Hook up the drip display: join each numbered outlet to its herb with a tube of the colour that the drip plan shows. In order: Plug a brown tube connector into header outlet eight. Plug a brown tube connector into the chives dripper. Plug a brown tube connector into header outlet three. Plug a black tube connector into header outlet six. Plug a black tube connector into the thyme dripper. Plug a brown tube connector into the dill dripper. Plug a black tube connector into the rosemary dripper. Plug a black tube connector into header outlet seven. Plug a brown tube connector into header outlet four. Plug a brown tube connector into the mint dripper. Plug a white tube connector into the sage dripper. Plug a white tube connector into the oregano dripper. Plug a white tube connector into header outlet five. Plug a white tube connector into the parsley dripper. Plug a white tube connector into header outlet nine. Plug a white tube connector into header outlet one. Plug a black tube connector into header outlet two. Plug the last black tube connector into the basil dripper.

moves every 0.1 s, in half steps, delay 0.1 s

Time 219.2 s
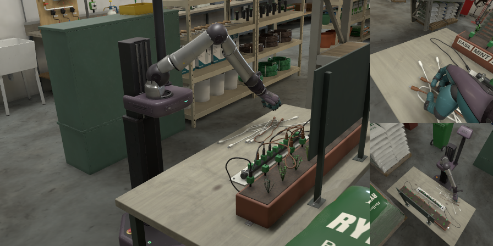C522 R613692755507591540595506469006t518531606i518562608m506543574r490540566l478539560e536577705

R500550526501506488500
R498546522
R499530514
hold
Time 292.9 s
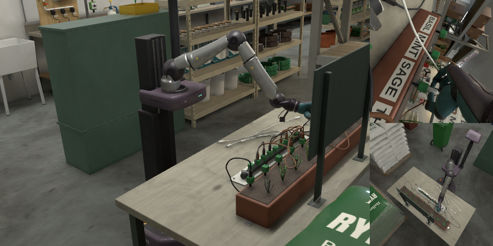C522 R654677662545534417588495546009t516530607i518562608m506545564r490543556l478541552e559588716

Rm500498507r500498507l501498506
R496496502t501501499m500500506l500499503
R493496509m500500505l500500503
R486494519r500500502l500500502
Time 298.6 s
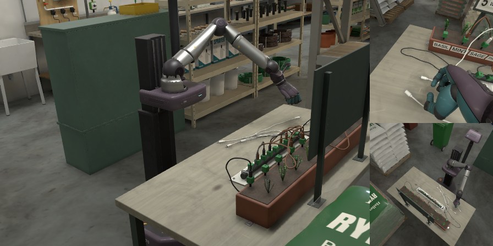C522 R641683750522591536561516422006t517531606i518562608m506543574r490540566l479540559e544582780

R504556550481540482500
R502570552485534485500
R498576546491524489500
R497570536
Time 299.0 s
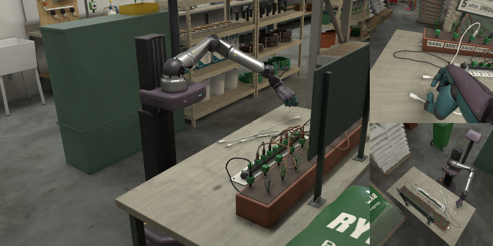C522 R643691758536591520543503410006t517531606i518562608m506543574r490540566l479540559e535609802

R496548522
hold
hold
hold
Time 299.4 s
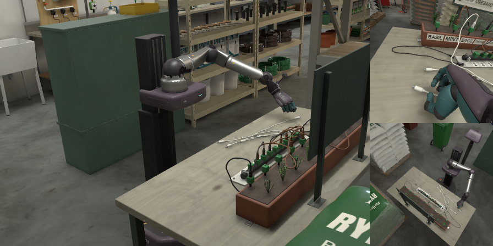C522 R643701763539591516537500407006t517531606i518562608m506543574r490540566l479540559e532622806

hold
R516512499500498500500
R532526501
R542538499500496500500e534552475
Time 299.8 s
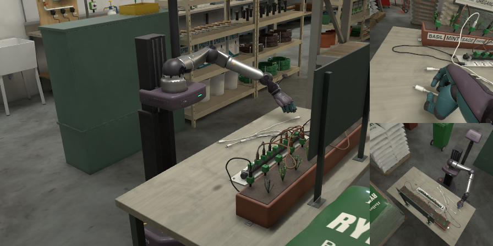C522 R644702763539591516538500407006t517531606i518562608m506543574r490540566l479540559e533622806

R542538499
R532536499
R522534500
R510532501
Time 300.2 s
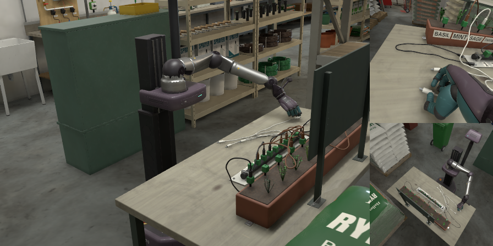C522 R651708763539591516539500408006t517531606i518562608m506543574r490540566l479540559e538630802

R504526498
R500520498
R500516500
R498510500
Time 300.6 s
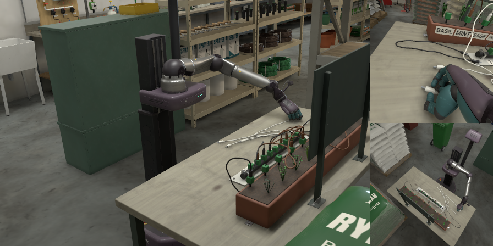C522 R652713763539591516539500408006t517531606i518562608m506543574r490540566l479540559e539634800

hold
hold
Ri500501500
hold
Rt500501501
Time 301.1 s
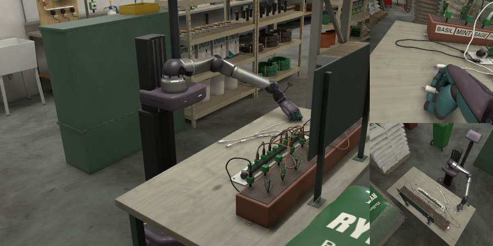C522 R652714763539591516539500408006t518531606i518562607m506543574r490540566l479540559e539635800

R498496500
hold
hold
hold
